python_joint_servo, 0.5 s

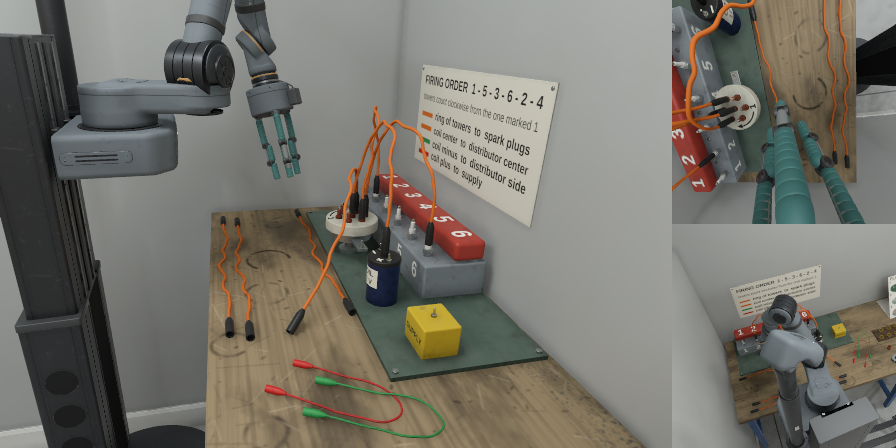R joints 12 -63 17 147 -50 30 145, 400 64 222, 18 -24 -95, -88 -48 -5, 43. Torso joints 938. Base. Camera 174 -991 515, 29 88 -37, 95 -31 3
arm.servo_j([0.203, -1.106, 0.304, 2.572, -0.868, 0.526, 2.537])
arm.gripper.move(0.043)
torso.move(0.938)
base.move(0.000, 0.000, 0.000)

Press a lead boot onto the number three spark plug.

arm.servo_j([0.663, -1.357, 0.236, 2.565, -0.661, 0.480, 1.772])
torso.move(0.937)
